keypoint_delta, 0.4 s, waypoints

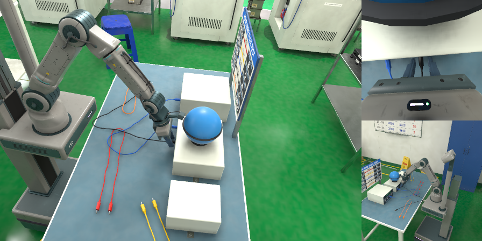R 23 851 725, 34 94 -3, -8 0 -100, 32. Base. Camera 904, 5 71 71, 100 -7 0

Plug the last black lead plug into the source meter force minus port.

R501500502499499499499499499 B500500500
